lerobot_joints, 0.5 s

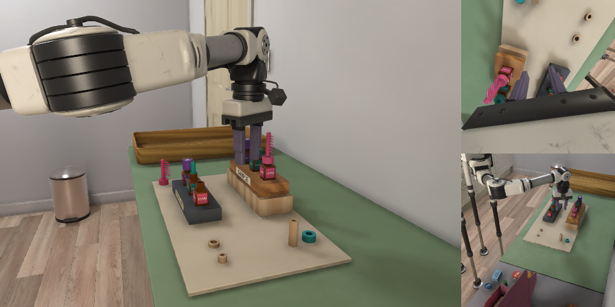R joints 31 97 -84 91 -83 95 -76, 769 142 156, 0 1 -100, -68 -73 0, 39. Torso joints 633. Base. Camera 705 -551 355, 4 96 -27, 100 -4 0
{"j1.pos": 31.0, "j2.pos": 96.9, "j3.pos": -84.4, "j4.pos": 90.9, "j5.pos": -82.6, "j6.pos": 95.3, "j7.pos": -76.3, "grip.pos": 36, "t1.pos": 633.4, "forward.pos": 0.0, "left.pos": 0.0, "turn_left.pos": 0.0}

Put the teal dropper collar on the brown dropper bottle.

{"j1.pos": 29.7, "j2.pos": 93.2, "j3.pos": -87.9, "j4.pos": 73.4, "j5.pos": -87.8, "j6.pos": 92.9, "j7.pos": -119.5, "grip.pos": 36, "t1.pos": 633.4, "forward.pos": 0.0, "left.pos": 0.0, "turn_left.pos": 0.0}
